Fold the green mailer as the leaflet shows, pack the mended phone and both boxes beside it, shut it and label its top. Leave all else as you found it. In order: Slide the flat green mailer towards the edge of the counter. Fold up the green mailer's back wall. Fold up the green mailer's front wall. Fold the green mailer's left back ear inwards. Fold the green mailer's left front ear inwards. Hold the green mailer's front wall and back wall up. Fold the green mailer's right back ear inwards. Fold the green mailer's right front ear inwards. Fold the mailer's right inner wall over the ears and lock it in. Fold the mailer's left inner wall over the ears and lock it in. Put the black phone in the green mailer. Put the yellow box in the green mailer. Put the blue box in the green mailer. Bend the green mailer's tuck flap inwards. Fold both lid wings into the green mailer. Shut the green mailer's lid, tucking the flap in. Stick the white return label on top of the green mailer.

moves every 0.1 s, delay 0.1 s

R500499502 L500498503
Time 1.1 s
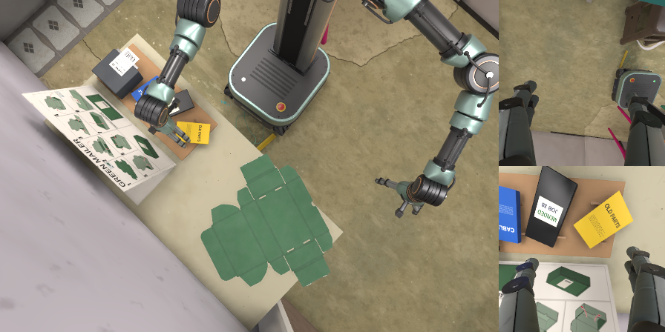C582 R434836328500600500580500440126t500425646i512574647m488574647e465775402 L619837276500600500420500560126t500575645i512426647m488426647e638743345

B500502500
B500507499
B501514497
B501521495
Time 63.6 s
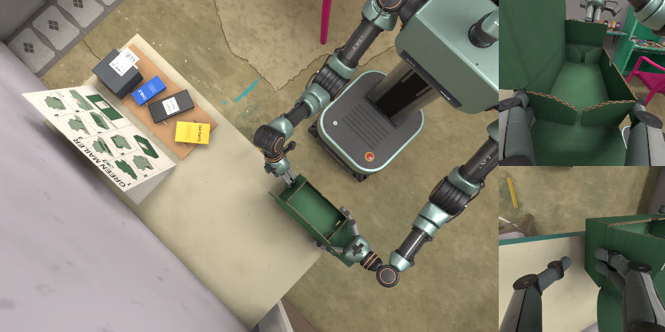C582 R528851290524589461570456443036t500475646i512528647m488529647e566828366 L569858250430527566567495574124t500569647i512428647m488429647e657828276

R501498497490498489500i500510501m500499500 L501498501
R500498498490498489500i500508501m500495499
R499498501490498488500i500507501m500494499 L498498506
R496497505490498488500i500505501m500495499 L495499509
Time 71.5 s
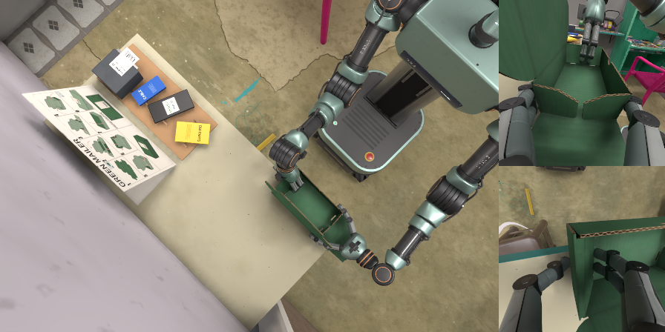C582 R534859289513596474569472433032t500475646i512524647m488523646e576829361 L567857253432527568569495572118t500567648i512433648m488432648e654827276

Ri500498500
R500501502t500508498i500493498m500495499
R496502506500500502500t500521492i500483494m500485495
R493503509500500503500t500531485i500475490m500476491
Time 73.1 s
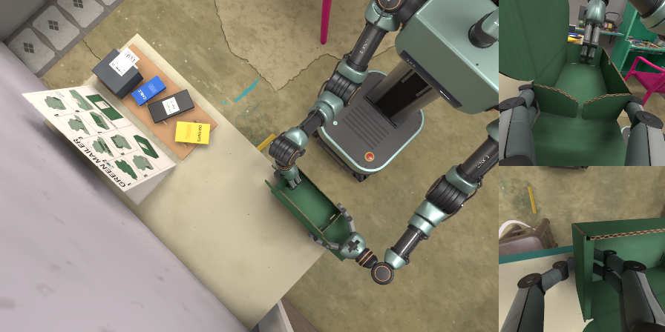C582 R532860291511596474570474433017t500484643i512519646m488518645e576830362 L566857254432527568569495572118t500567647i512433649m488432648e654827277

R498498503494500495500
R498498503492499493500 Li500505501m500511503
R497497503491499492500
R498497503491499492500i500472487m500474488
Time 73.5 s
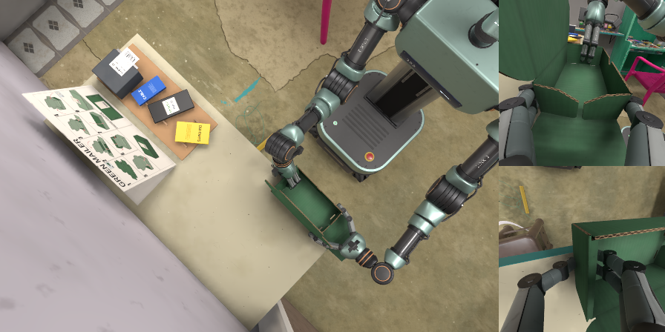C582 R532860291517593469569466436017t500485643i512520646m488519646e573831365 L566857254432527568569495572118t500567647i512433649m488432648e654827277

R498497502493499493500
R499497501499499499500t500522489i500471486m500472487
R500497500504500505500
R502497500507501508500
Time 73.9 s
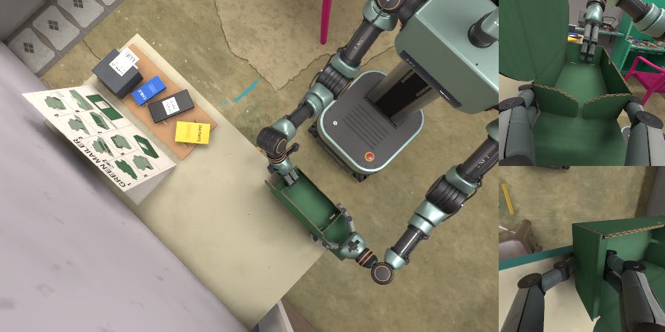C582 R532860291523590464567458439017t500486642i512521647m488520646e571832367 L566857254432527568569495572117t500567647i512434648m488432648e654827277

R502498500507502507500
R500499501504501504500
R499499502502500502500
R499499502
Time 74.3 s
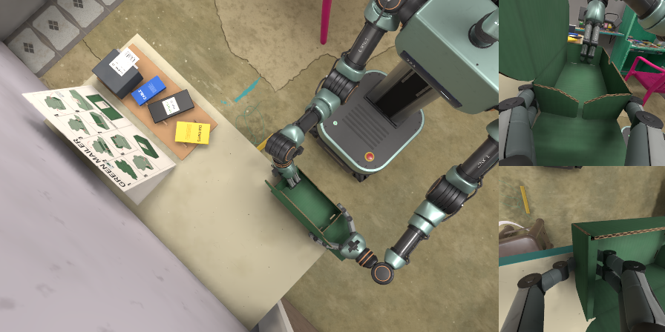C582 R532860291515594470569469435017t500485643i512519646m488518646e574831364 L566857254432527568569495572117t500567647i512434648m488432648e654827277

hold
R499499502499500499500
R499498502496500497500
R498497503493499494500
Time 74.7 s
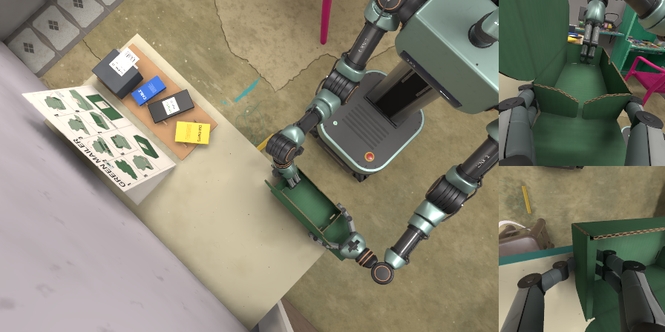C582 R532860291515594471569469435017t500485643i512519646m488518646e574831364 L566857254432527568569495572117t500567647i512434648m488432648e654827277

R498497503491499491500
R498496503489498490500
R498495503489498490500
R499495502491499492500t500521491m500474487
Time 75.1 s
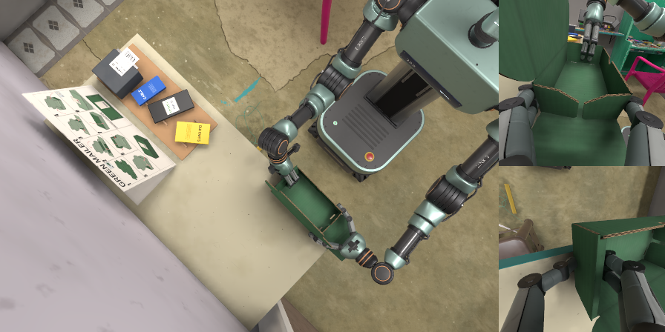C582 R532860291525589461566455440015t500486642i512518646m488518646e570832369 L566857254432527568569495572118t500567647i512434648m488432648e654827277

R500498501499500499500
R502500500507501507500t500518492m500474486
R503500499512502512500
R503501499512502512500
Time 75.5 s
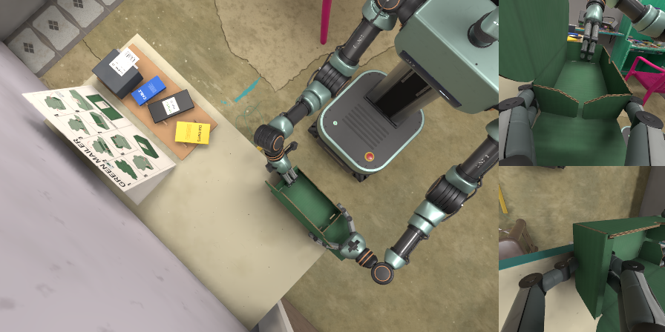C582 R531860291526588460566454440013t500487642i512517646m488517646e569832369 L566857254432527568569495572118t500567647i512434648m488432648e654827277

R502500500508501507500 Lt500492502i500504501m500512503
Rt500521490m500477489
Rt500522489i500477489
R499499502
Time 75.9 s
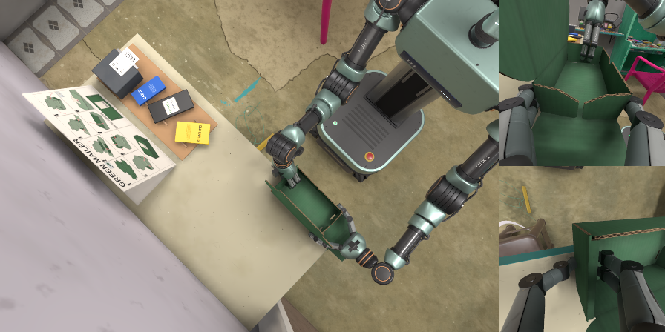C582 R532860291515595471569469435012t500485643i512515645m488515644e574831364 L566857254432527568569495572118t500567647i512434648m488432648e654827277

Lt500494502i500503501m500509502
L501499501t500498501i500501501m500503501
L500499502t500501500i500499500m500499500
L499499502t500502500i500498500m500498500
L499499503t500502500i500498500
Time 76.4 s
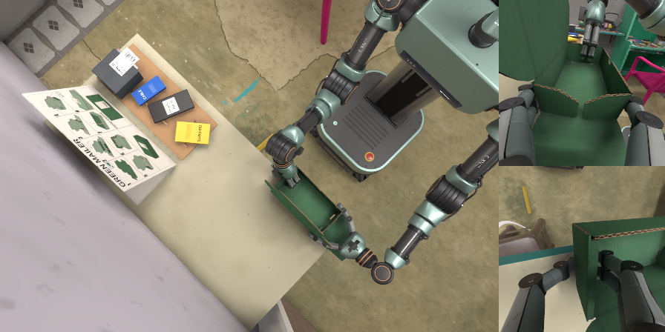C582 R532860291515595471569469434012t500485643i512515645m488514644e574831364 L566857254432527568569495572120t500569647i512432648m488431648e654827277

Rt500525488i500477489m500477489
Lm500501501
Lt500499501
Rt500525488i500481491m500480490 Li500501501
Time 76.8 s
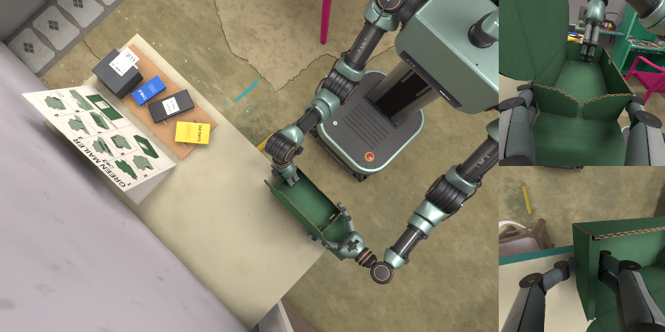C582 R532860291515595471569469434005t500487643i512510643m488510643e574831364 L566858254432528568569495572126t500572647i512430648m488429648e654827277

Rt500522489i500483492m500482491 L501499501
Rt500520491i500485493m500484492 L506498496t500498501i500502501m500502500
Rt500517492i500486494m500486493 L513496489i500503501
Rt500516493i500487494m500486494 L518495484t500497501m500502500
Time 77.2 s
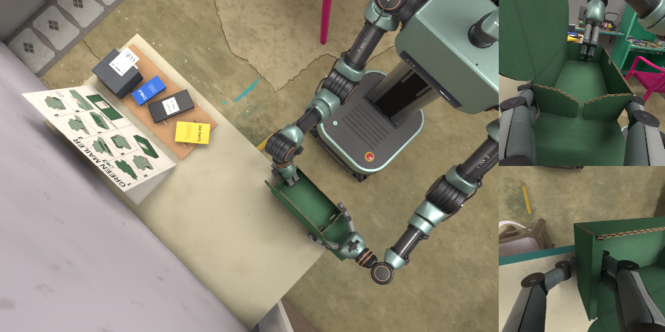C582 R532860291515595471569469435004t500488643i512509644m488509643e574831364 L567857253432527568569495572125t500572647i512430649m488431649e655826275

Rt500515493i500488495m500487494 L519494486t500501500i500499500m500499500
Rt500515494i500489496m500488495 L519489496t500503499i500497499m500497499
Ri500490496 L519485508500500501500t500504498i500496498m500496498
Ri500488495 L520481516500501503500i500497498m500496498
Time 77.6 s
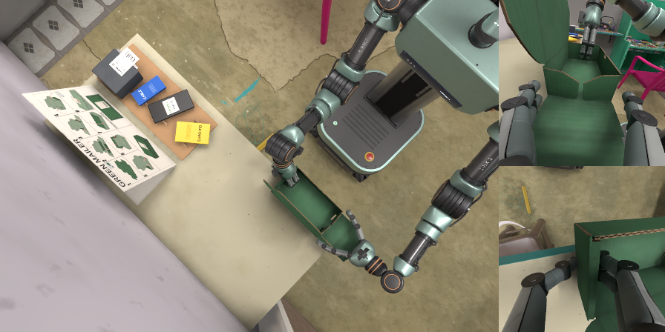C582 R532860291515595471569469435005t500487644i512509644m488509644e574831364 L574855248432527568569495572125t500572647i512430649m488430648e659827274

L517479520501501504500t500502499m500497499
Rt500516493m500487494 L498476528501503505500i500498499
L478475537501505506500
Ri500488495 L463482541501505505500
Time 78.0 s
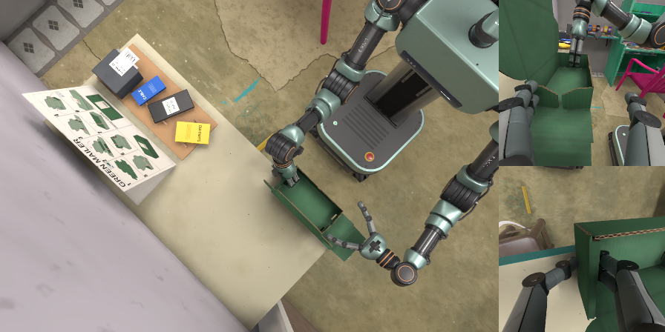C582 R532860291515595471569469435005t500487644i512509644m488509644e574831364 L579847256432524569571498571126t500575646i512427647m488426647e668834279

L459492540501505502500
L458497539501504501500
L458498539501504501500
L460500537501503501500
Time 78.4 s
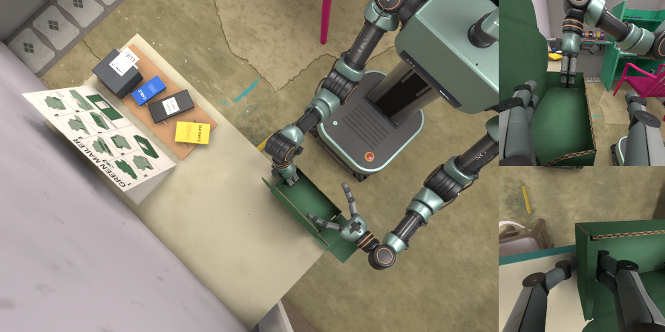C582 R532860291515595471569469435004t500487645i512509644m488509644e574831364 L562842273436520574576500566126t500575646i512426647m488426647e655835288

L461499535501503501500
L464499533
L469499528500501500500
Rm500489495 L479503520500501500500
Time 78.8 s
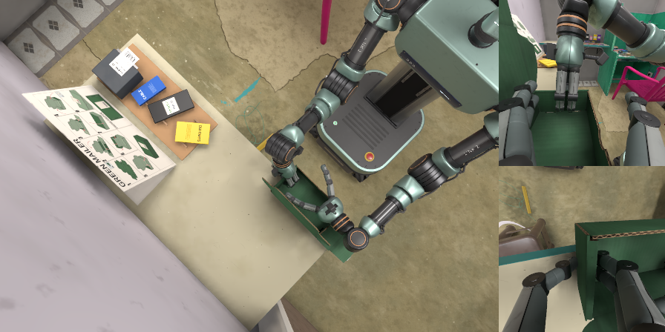C582 R532860291515595471569469435004t500487645i512509644m488509644e574831364 L546842287439518577578500562126t500575646i512426647m488426647e641832295

L488506513
R501499500 L496510506
R501500500 L500511502
R501501501 L501512500
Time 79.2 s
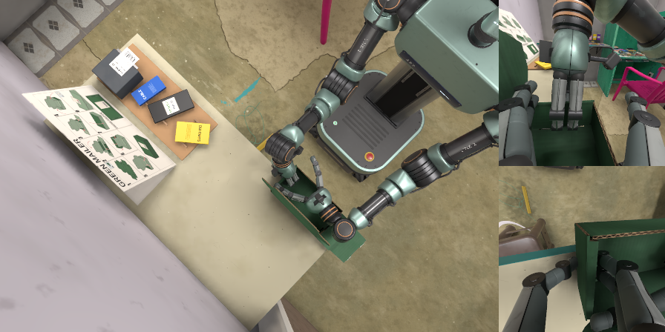C582 R532860291515595471569469435004t500487645i512509644m488509644e574831364 L539845293440517578579500561126t500575646i512426647m488426647e637830298

L502514500
R500501500500500500500t500517492i500489496 L502516500
R500502500 L502518500
L502517500
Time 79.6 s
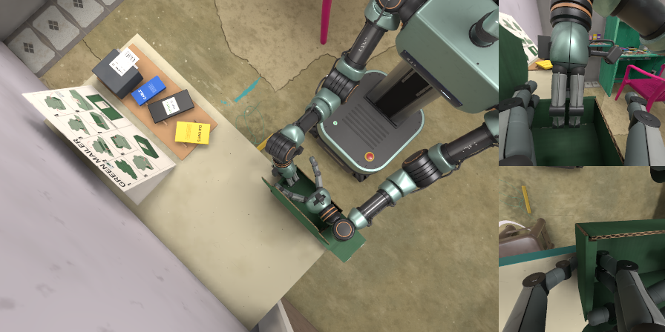C582 R532861291514595471569469435004t500487645i512509645m488509644e574831364 L539847293439516577579505561126t500575646i512426647m488427647e637829297

Lm500499500
hold
L501515501
Rt500513494i500492496m500491496 Lm500498499
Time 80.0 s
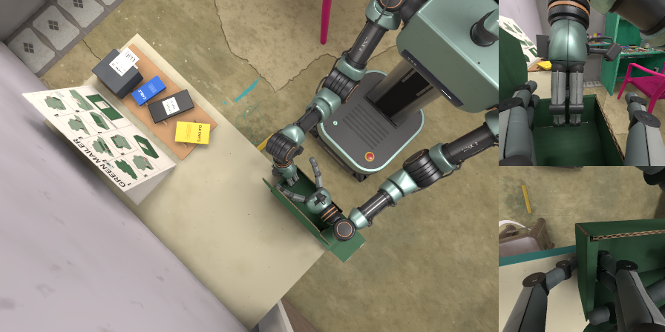C582 R532861291514595471569469435004t500488644i512509645m488509644e574830364 L539848293438516577578508561126t500575646i512426647m488427647e637829297

R500500500t500504498i500497499m500497499 L501517501
R500498500t500499500i500501500m500501500 L501519501
R500496500t500498500i500502500m500502500 L501521501
R500493500t500497500i500503500m500503500 L501522501
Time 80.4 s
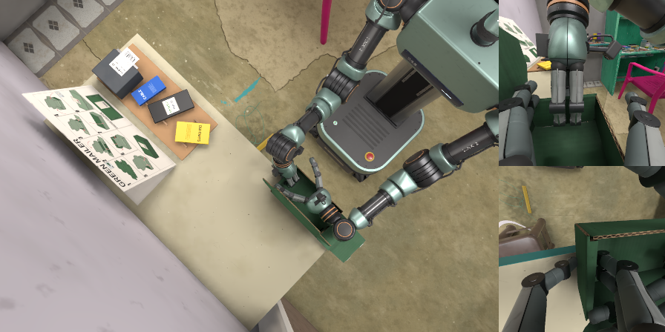C582 R532860291514595471569470434008t500485645i512510645m488510645e574830364 L539848293438516577578509561126t500575646i512426647m488427647e637829297

R499487500t500497500i500504500m500504500
R498483500t500495500i500508501m500507501
R497479501498500501500t500494500i500507501m500507501 Lm500498500
R496476501496500503500t500496500i500506501m500506502
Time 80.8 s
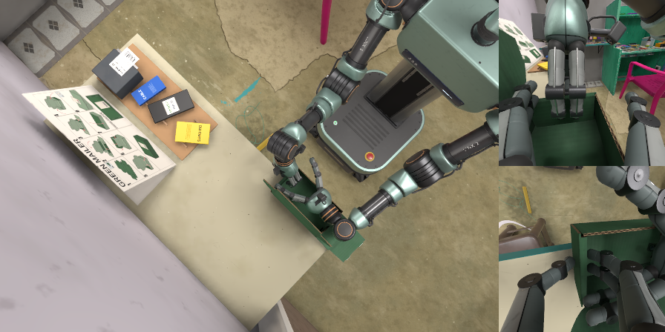C582 R533853292513594470569469435020t500479645i512517646m488517645e573829363 L539849293438516577578511561126t500575646i512426647m488426646e637829296

R496477502495499503500
R496480502496499502500 L500519502
R495489501497500501500m500501500 L500510501
Rm500501500 L500500501
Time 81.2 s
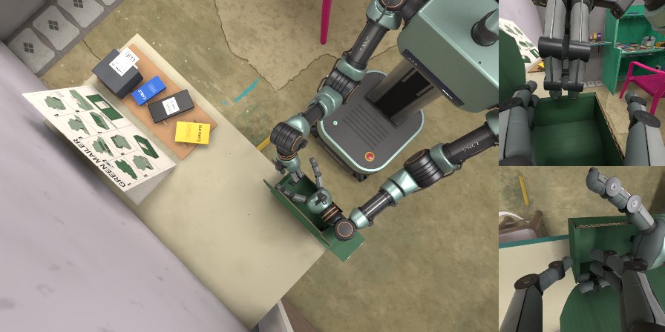C582 R532844292510593464571468437025t500477645i512520646m488520647e573829363 L540848293438516576578511562126t500575646i512426647m488425647e637829297

R497502500500500500500 L499491501m500499499
L500485501m500499499
Ri500501500 L502486502
R503497502 Lm500500499
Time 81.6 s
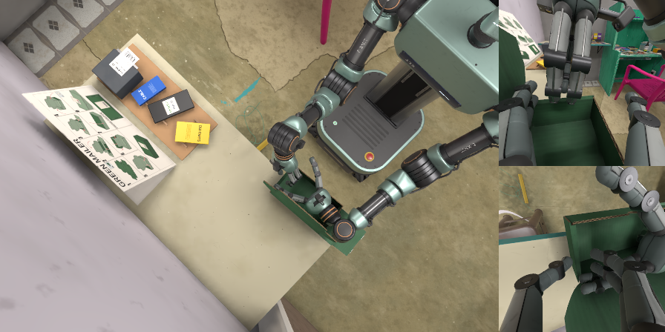C582 R530845292510593464571468437026t500477645i512520646m488521647e573830363 L539845292439518577579502562126t500575646i512426647m488425646e637830297

Lm500501501
hold
hold
Lm500501500
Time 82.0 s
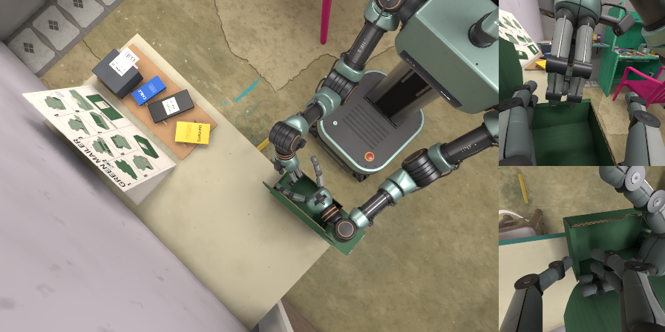C582 R531844292510593464571468437026t500477645i512521646m488521647e573830363 L539844293439518578579500561126t500575646i512426647m488425647e637830298

R501500500 L501499500
R501500500 L502499499
hold
hold
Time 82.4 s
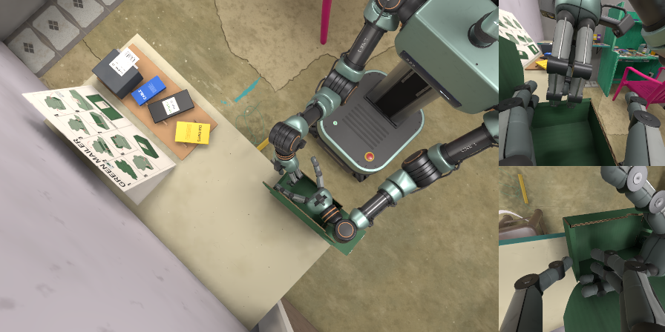C582 R531845292510593464571468437026t500477645i512521646m488521647e573830363 L539844292439518578579500562126t500575646i512426647m488426647e637830297

R500499501
hold
R498496501497497498500t500491500i500509500m500509500 L507498496t500492500i500508500m500509500
R493491501492491494500t500483500i500517500m500518500 L517496487t500488500i500512500m500512500
R493487501490489491500t500476500i500524500m500525500 L528495479500499500500i500511500m500512500
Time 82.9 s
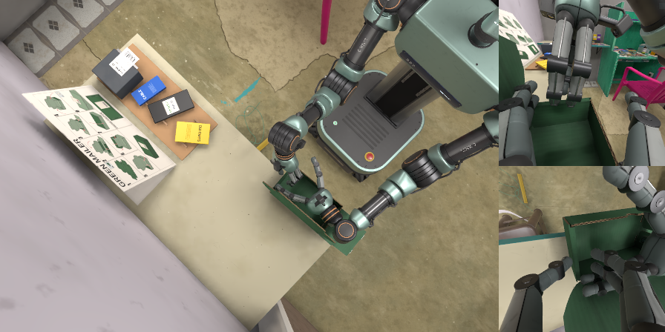C582 R531844292512592463572466439029t500476645i512523646m488522647e572829363 L540843292439518578579500561126t500573646i512428647m488428647e638830297

R498485499491493490500t500474500i500527500m500527500 L535496474500498499500t500492499i500511500m500511500
R504485496493497491500t500474500i500528500m500528500 L540497471499496498500t500494500i500511500m500511500
R508485495495498491500t500472500i500526500m500528500 L542497471499495498500t500494500i500511500m500511500
R510485494496498491500t500479500i500521500m500521500 L544498469499494498500t500494500i500511500m500511500
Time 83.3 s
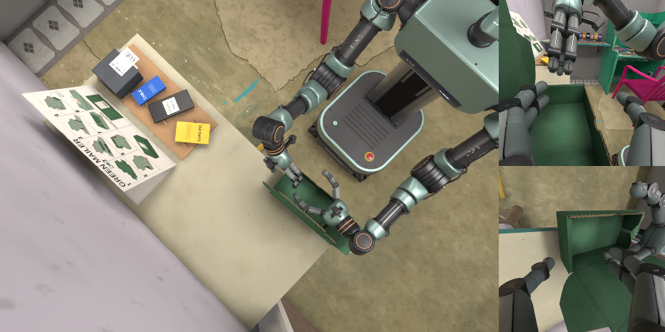C582 R529839291527584454572450452089t500446646i512553647m488553647e563827367 L553842281437519575577499564100t500560646i512444647m488444647e648835293

R510486493496498491500i500513499m500512499 L544498469499493498500t500493500i500511500m500511500
R510489491496499492500t500495499 L544498469498493499500t500492500i500511500m500512500
R511491491496499492500t500499500 L545498468497494499500t500492500i500511500m500512500
R515493486497501491500 L547501468492497502500t500491500i500512500m500512500
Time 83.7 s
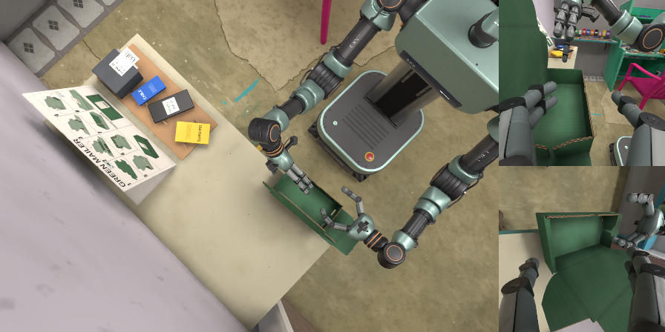C582 R534833287539577450566439457126t500425646i512574647m488574647e561825367 L571842268431523568570499571079t500552646i512457647m488457647e665839287

R521496477499505489500 L550507468484501507500t500491500i500512500m500512500
R524499469501509488500 L552512469477505510500t500491500i500511500m500506500
R524500468502512488500 L550514472473507512500t500491500i500506500m500506500
R518502475501511491500 L540513476470510513500t500489500i500504500m500504500
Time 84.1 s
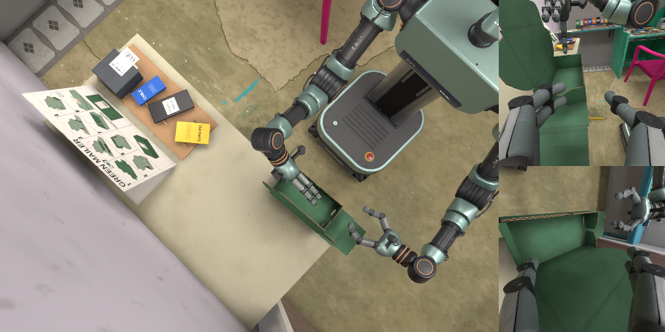C582 R541832278547570446553429454126t500425646i512574646m488574647e564824362 L592845254428531563569519570055t500542646i512470647m488470647e684836279

R509505487499507495500 L523509481470514512500t500488500
R503509495497504497500 L509505483469517512500t500497499i500504499m500504499
R500512498497503498500 L503504484468518513500t500491497i500509498m500509498
R500515498497502498500 L502505484468519513500t500496499i500502499m500502499
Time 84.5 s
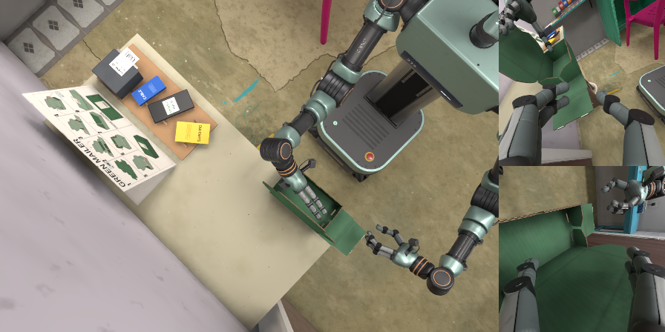C582 R547834270547565441541424449126t500425646i512574646m488574647e568825360 L604849245433545559572556540039t500530646i512474647m488474647e690832274

R501515498498502499500 L502505483469520513500t500490498i500504499m500504499
R501515498498502499500 L502505485471519513500t500501501i500497501m500497501
R501515499498502499500 L501505487474517512500t500502501i500496501m500496501
R500515500499502499500 L501511491480514510500t500503501
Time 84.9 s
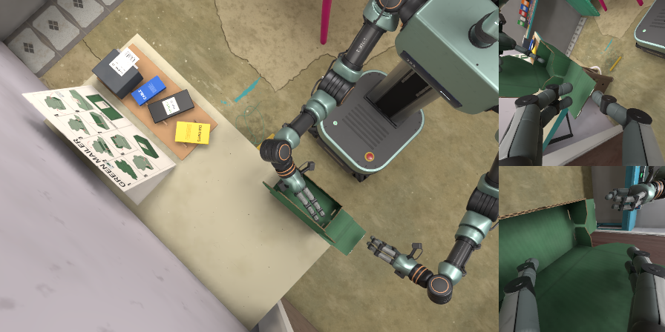C582 R547840268546562437537422450126t500425646i512574646m488574647e570827362 L605852237439558554564577491028t500523644i512479646m488478646e686829271

R499513501 L500519494487510508500
R499513501500501500500 L500526497492507506500
R500512501500501499500 L501529498494506504500
R500509500501501498500 L500528500496504503500
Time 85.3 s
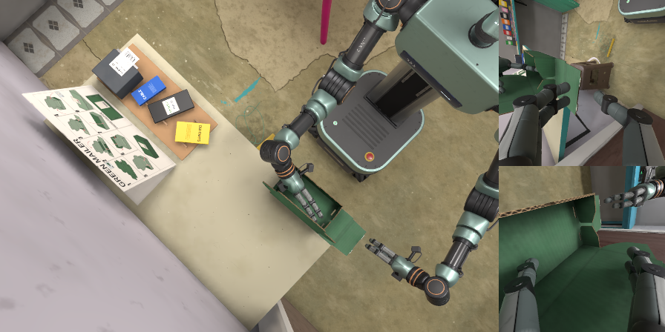C582 R547847268546561436535421450126t500425646i512574646m488574647e571829364 L605862233440562551549579463035t500526645i512475647m488475646e683830271

R499509499502503497500t500499499 L499525502499501502500
R498510498503504496500t500497498 L498521502501500502500
R498510497502504495500 L497518502
R499510497501502495500t500493497 L494511504501500502500
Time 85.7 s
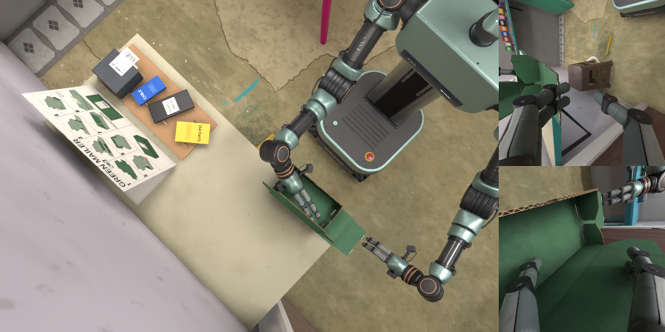C582 R545848268544563436531423445126t500430647i512574646m488575646e570828363 L605872234439560552545580461035t500526645i512475647m488475646e680831272

R501509498500501496500t500492497 L491501506502500502500
Rt500491497 L489491508
R502509499t500490496 L489482509
Rt500489496m500499500 L490479509
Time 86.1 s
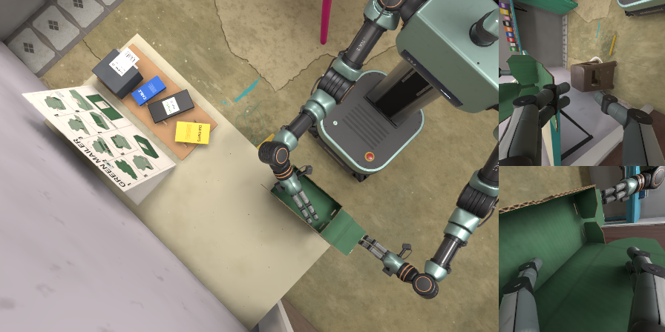C582 R545848267544564437529423443126t500430647i512574646m488575646e570827363 L602872236438558553544582463034t500526645i512477646m488475646e679831273

Rm500499500 L490479508501500501500i500493502
Rt500489495m500499500 L490480509i500491502m500496501
Rt500489495 L490480509i500490503m500495501
L486479508500500501500i500490502
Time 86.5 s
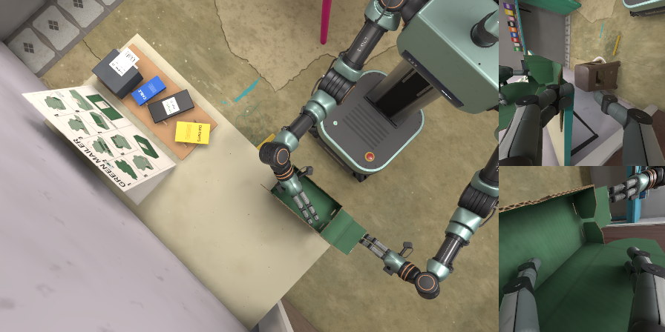C582 R545848267544564437529423443126t500428647i512574646m488573647e570827362 L600863238437556553543583463031t500526645i512480645m488477646e680832273

Rt500487495 L479476507499500503500i500492502m500499500
L480480505499500503500
Rt500486494 L488489503i500497501m500501500
Rt500486493m500501500 Li500499500
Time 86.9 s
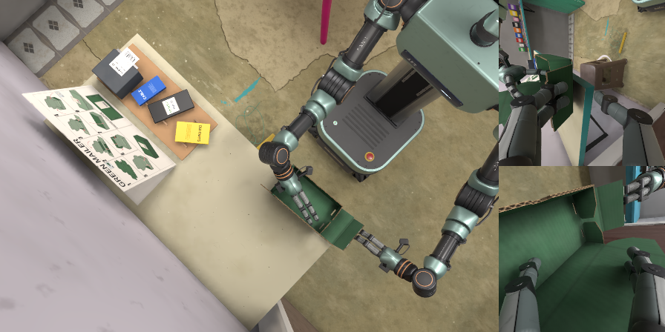C582 R545847267544563437529423443126t500428647i512574646m488573647e570827362 L593855241435555553540584462037t500526645i512471647m488474647e677832274

Rt500485492 Li500501500
Rt500485492
Rt500485492 L499508504502500501500i500502500
Rt500484492 L500523511505500502500i500502499
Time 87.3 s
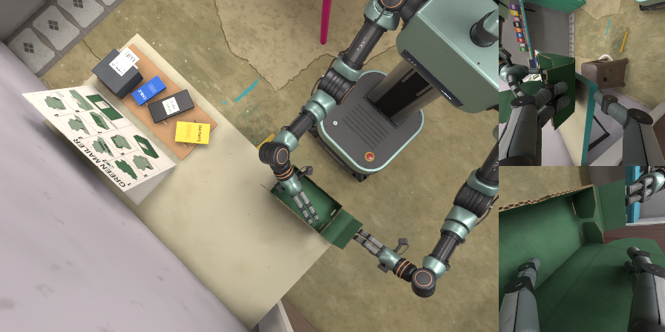C582 R545847267545563437529423443126t500427646i512574646m488573647e570827362 L592855241435554553539584463037t500526645i512471648m488475647e677832274

Rt500484492 L499529515506500502500i500503499
Rm500502500 L496522512504500502500
Rt500484492 L492515508i500501500
Rt500483491 L491510507501500501500
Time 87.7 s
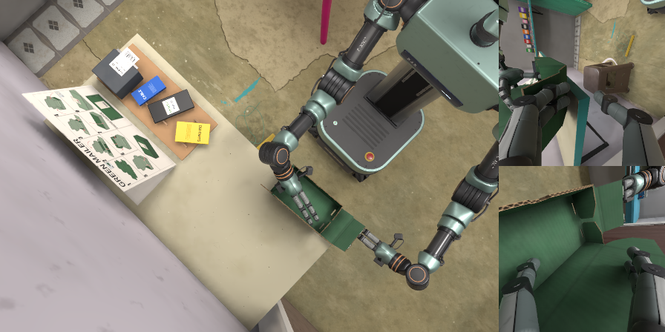C582 R545847267545563437529423443126t500427646i512574646m488574647e570827362 L592864246433548557537588469035t500526645i512474647m488475646e677834277

Rm500502499 L491505506501500501500
L493499505
Rt500483492 L493494505m500499500
Rt500483492 L493491506
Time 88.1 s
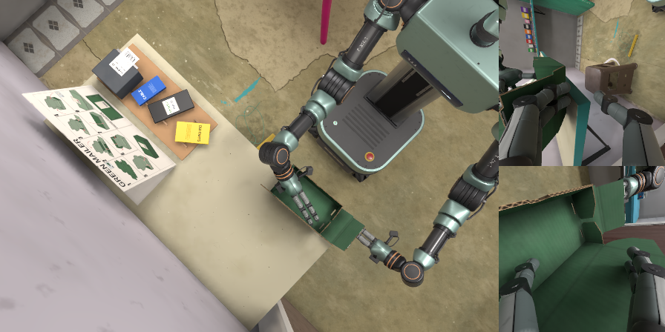C582 R545847267545563436529423444126t500426645i512574646m488574647e570827362 L589865248433547557536588470034t500526645i512475647m488475646e674835279

L493490507
Rt500483491m500501499 L492490507
L492491506i500499500
L492492506m500498500
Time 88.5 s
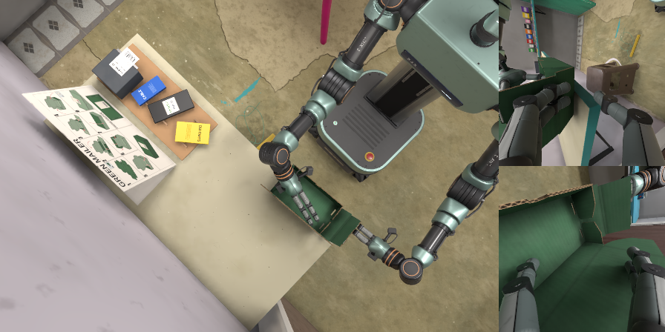C582 R545847267545563436529423444126t500426646i512574646m488574647e570827362 L586861251433547557536588470034t500526645i512475647m488475646e673836280

Rt500482491 L494494505i500498500
hold
L498499501
Rm500502499 Lm500498501
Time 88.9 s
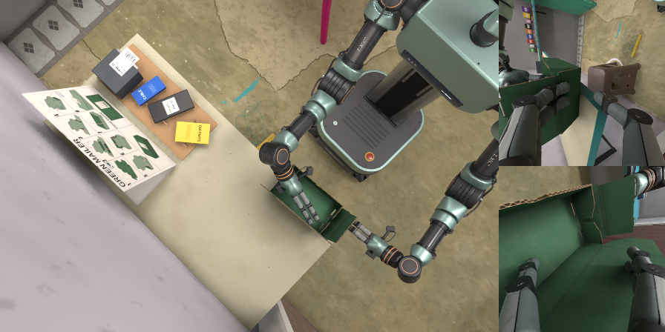C582 R545847267545563436529423444126t500425646i512574646m488574647e570827362 L584859252433547557536588470035t500526645i512475646m488474646e673836281

hold
Rt500482489 Lm500499501
hold
L497500501i500501500
hold
